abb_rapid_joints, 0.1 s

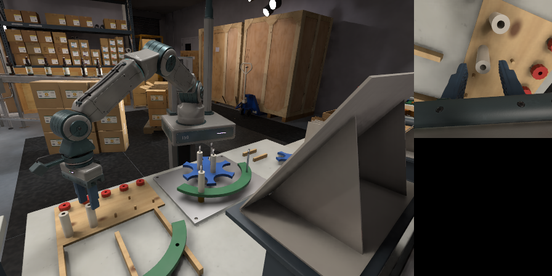R joints 34 60 -21 66 22 58 -6, 529 -458 87, 0 0 -100, -77 -63 0, 44. Torso joints 561. Base. Camera 1098 -338 470, -86 36 -36, 38 93 2
MoveAbsJ [33.7,60.1,-20.9,65.5,21.6,58.0,-5.7], vmax, fine, tool0;
g_MoveTo 43.9;
Set_torso [561.3];
Set_base [0.0,0.0,0.0];

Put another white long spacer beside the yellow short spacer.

MoveAbsJ [33.9,62.0,-20.4,65.6,22.0,55.9,-5.9], vmax, fine, tool0;
Set_base [-0.1,0.0,0.0];
